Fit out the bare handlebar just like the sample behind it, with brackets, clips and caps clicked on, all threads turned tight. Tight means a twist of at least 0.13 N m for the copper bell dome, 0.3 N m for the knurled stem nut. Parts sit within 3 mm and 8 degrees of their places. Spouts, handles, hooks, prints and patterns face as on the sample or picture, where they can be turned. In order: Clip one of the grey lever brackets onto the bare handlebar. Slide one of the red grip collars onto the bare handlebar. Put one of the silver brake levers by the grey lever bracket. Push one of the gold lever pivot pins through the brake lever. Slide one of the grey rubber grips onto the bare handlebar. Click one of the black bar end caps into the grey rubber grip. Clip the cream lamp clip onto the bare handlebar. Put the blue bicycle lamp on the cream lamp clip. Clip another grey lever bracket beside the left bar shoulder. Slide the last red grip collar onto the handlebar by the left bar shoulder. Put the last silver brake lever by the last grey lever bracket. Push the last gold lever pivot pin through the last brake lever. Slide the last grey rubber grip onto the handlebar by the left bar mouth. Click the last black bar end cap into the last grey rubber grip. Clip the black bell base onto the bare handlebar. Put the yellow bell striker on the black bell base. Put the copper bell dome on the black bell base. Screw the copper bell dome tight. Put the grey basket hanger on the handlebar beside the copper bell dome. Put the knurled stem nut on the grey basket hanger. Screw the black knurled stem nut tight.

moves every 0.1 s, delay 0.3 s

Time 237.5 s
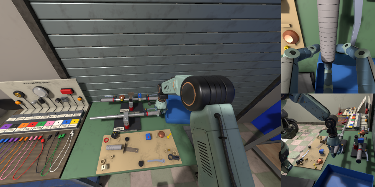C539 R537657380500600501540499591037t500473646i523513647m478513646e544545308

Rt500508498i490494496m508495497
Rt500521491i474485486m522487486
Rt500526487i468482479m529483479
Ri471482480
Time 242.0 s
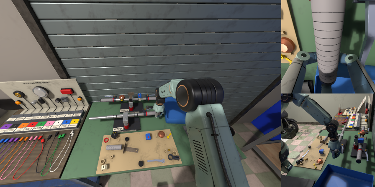C539 R533666380499600501540499591000t500496642i497506640m490499643e542550311

Rt500497500i507495501m507502498
Rt500493503i512498505m501506502
R496501499i510499504
Rm503502501
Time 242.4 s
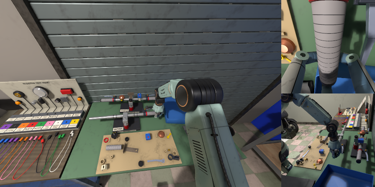C539 R532666380500600501540499592000t500494642i499506640m490500644e541550311

Rt500512494i487491490m520490487
R500491500t500524484i472484475m534481471
R501473501t500527480i469482468m538479463
R500467501t500519486i477485478m529484475
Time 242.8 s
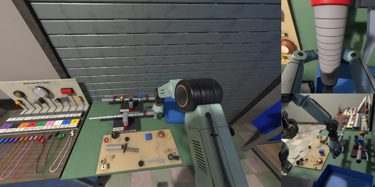C539 R532666380500600502540499591008t500488644i509504644m487506647e541549311

R498476500t500512492i484489487m523489484
R500489500501500499500t500521484i473483474m531484471
Rt500523483i472482472m533483469
R500493500i471482472m533483468
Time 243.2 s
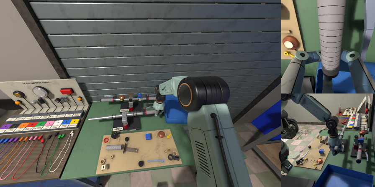C539 R533659379500600501541499591000t500494642i504503641m493502643e542546308

hold
R500500499500500500500t500524483i471482472
hold
Ri471481472m534482468
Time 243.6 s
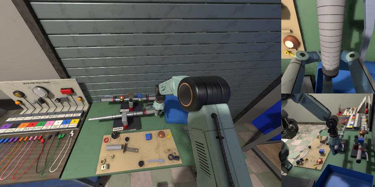C539 R533659379500600501541499591000t500494642i504504641m493502643e542546308

hold
Ri470481471
Rt500524483m535482467
Rt500519487i475484478m529485475
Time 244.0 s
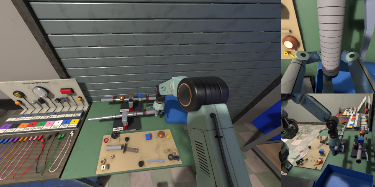C540 R533660379500600501541499591000t500495642i504504641m493502644e542546308

Rt500507495i490494493m512494492
Rt500497499i501502500m499501500
Rt500495499i503503500m497503500
Rt500493500i505504500m496503500
Rt500480503i517508502m487510500
Rt500478504i523509501m483514499
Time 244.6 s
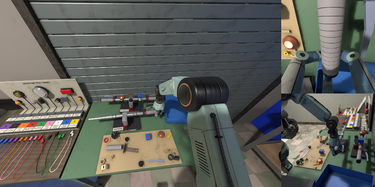C539 R533660379500600501541500591002t500493642i505506643m489504645e542546309

Ri523508500m482515499
Rt500491502i517504499m487513499
Ri512501499m494507499
Ri499497501m502499501
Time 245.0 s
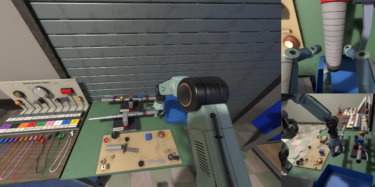C539 R533659380500600501541499591043t500472645i524519646m473513646e542546309

Ri493496501m506495501
Ri492496501
hold
Ri497498500
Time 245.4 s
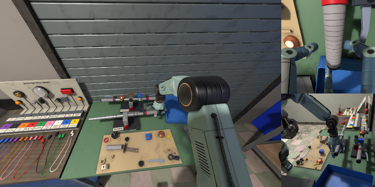C539 R533659380500600501541499591060t500467646i536520646m466521646e542546308

Ri497498500
Ri497498500
Ri496498499
R501498499i496498499
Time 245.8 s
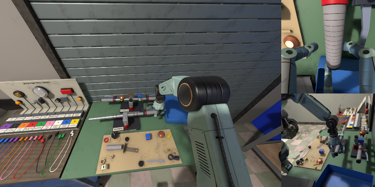C539 R533659380500600501541499591052t500467646i531517647m471517646e542546308

R501488500
R500476500501500500500i496498499
R500472500i495496499
R500474499
R500486500i499499500
